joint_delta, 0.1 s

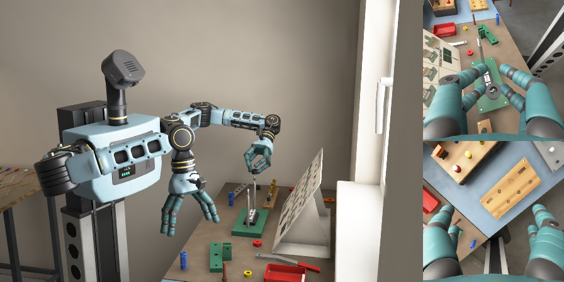R joints 105 44 -86 96 -87 100 -18, 513 -198 1062, 16 -6 -98, -34 -94 0, 112, tips 19 -66 131, 19 66 131, -19 66 131, -19 -66 131. L joints 84 110 -92 89 -36 98 165, 296 463 989, 9 -81 -58, -99 -11 0, 16, tips 18 16 131, 19 -16 131, -19 -18 131, -19 18 132. Torso joints 662. Base. Camera 1229 -1064 1581, -58 77 -26, 81 59 -2

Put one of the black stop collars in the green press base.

Rt500500500i500500500m500500500r500500500 L497504505533496474515501t500500500i500500500m500510496r500489496 B500500500
